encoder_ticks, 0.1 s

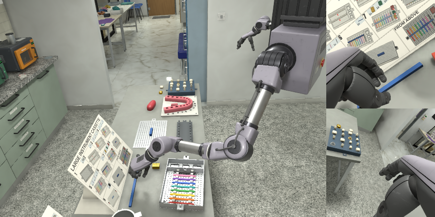R joints 2 81 92 80 -56 2, 489 -630 332, 0 0 -100, 100 0 0, 96, tips 15 -12 123, 26 105 124, 5 106 125, -16 106 122, -40 102 103. L joints -4 41 82 16 -47 42, 456 607 75, 5 3 -100, -82 -57 -6, 19, tips 15 -30 124, 22 -64 125, 5 -64 125, -11 -40 66, -27 -37 59. Torso joints 786. Base. Camera -238 1195 946, 57 -65 -50, -78 -62 -8
2074,2971,3095,2955,1415,2075,96,15,-12,123,26,105,124,5,106,125,-16,106,122,-40,102,103,2007,2518,2984,2231,1514,2522,19,15,-30,124,22,-64,125,5,-64,125,-11,-40,66,-27,-37,59,786,0,0,2048

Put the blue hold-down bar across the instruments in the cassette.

2067,2978,3095,2962,1422,2075,96,15,-12,123,26,105,124,5,106,125,-16,106,122,-40,102,103,2132,2493,2831,2286,1509,2398,19,15,-30,124,22,-64,125,5,-63,125,-11,-40,66,-27,-37,59,786,0,0,2048
